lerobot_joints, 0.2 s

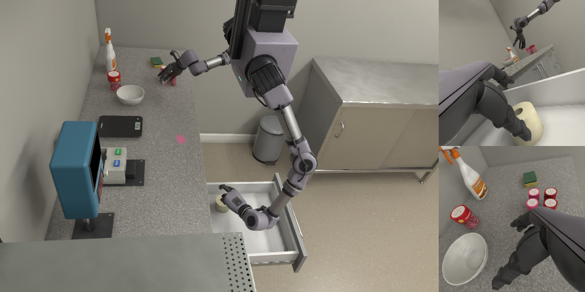R joints -38 42 132 -7 -70 151, 354 -438 293, 71 20 -68, -7 -94 -34, 96, tips 15 -12 123, 26 105 124, 5 106 125, -16 106 122, -40 102 103. L joints -36 27 62 -54 79 41, 113 270 87, 15 -63 -76, -41 67 -62, 94, tips 15 9 124, 25 -99 127, 5 -102 125, -11 -40 66, -27 -37 59. Torso joints 616. Base. Camera 519 1184 1281, -25 -70 -67, -97 22 13
{"right_j1.pos": -37.8, "right_j2.pos": 42.2, "right_j3.pos": 131.7, "right_j4.pos": -7.3, "right_j5.pos": -70.4, "right_j6.pos": 151.0, "right_grip.pos": 100, "right_thumb_x.pos": 15.0, "right_thumb_y.pos": -12.0, "right_thumb_z.pos": 123.1, "right_index_x.pos": 25.9, "right_index_y.pos": 105.4, "right_index_z.pos": 124.4, "right_middle_x.pos": 5.0, "right_middle_y.pos": 106.3, "right_middle_z.pos": 125.3, "right_ring_x.pos": -16.1, "right_ring_y.pos": 106.2, "right_ring_z.pos": 121.7, "right_little_x.pos": -39.7, "right_little_y.pos": 102.0, "right_little_z.pos": 103.2, "left_j1.pos": -36.2, "left_j2.pos": 26.8, "left_j3.pos": 62.3, "left_j4.pos": -53.7, "left_j5.pos": 79.4, "left_j6.pos": 40.8, "left_grip.pos": 98, "left_thumb_x.pos": 15.4, "left_thumb_y.pos": 8.7, "left_thumb_z.pos": 124.1, "left_index_x.pos": 25.2, "left_index_y.pos": -98.5, "left_index_z.pos": 126.5, "left_middle_x.pos": 5.0, "left_middle_y.pos": -101.9, "left_middle_z.pos": 125.3, "left_ring_x.pos": -11.3, "left_ring_y.pos": -40.0, "left_ring_z.pos": 65.9, "left_little_x.pos": -27.0, "left_little_y.pos": -37.5, "left_little_z.pos": 59.1, "t1.pos": 616.2, "forward.pos": 0.0, "left.pos": 0.0, "turn_left.pos": 0.0}

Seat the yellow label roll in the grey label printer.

{"right_j1.pos": -37.8, "right_j2.pos": 42.2, "right_j3.pos": 131.7, "right_j4.pos": -7.3, "right_j5.pos": -70.4, "right_j6.pos": 151.0, "right_grip.pos": 100, "right_thumb_x.pos": 15.0, "right_thumb_y.pos": -12.0, "right_thumb_z.pos": 123.1, "right_index_x.pos": 25.9, "right_index_y.pos": 105.4, "right_index_z.pos": 124.4, "right_middle_x.pos": 5.0, "right_middle_y.pos": 106.3, "right_middle_z.pos": 125.3, "right_ring_x.pos": -16.1, "right_ring_y.pos": 106.2, "right_ring_z.pos": 121.8, "right_little_x.pos": -39.7, "right_little_y.pos": 102.0, "right_little_z.pos": 103.2, "left_j1.pos": -37.4, "left_j2.pos": 28.0, "left_j3.pos": 65.2, "left_j4.pos": -55.7, "left_j5.pos": 78.9, "left_j6.pos": 33.9, "left_grip.pos": 98, "left_thumb_x.pos": 15.5, "left_thumb_y.pos": 8.7, "left_thumb_z.pos": 124.2, "left_index_x.pos": 25.1, "left_index_y.pos": -102.3, "left_index_z.pos": 125.2, "left_middle_x.pos": 5.0, "left_middle_y.pos": -102.1, "left_middle_z.pos": 125.3, "left_ring_x.pos": -11.4, "left_ring_y.pos": -40.1, "left_ring_z.pos": 65.3, "left_little_x.pos": -27.2, "left_little_y.pos": -37.5, "left_little_z.pos": 59.0, "t1.pos": 616.2, "forward.pos": 0.0, "left.pos": 0.0, "turn_left.pos": 0.0}
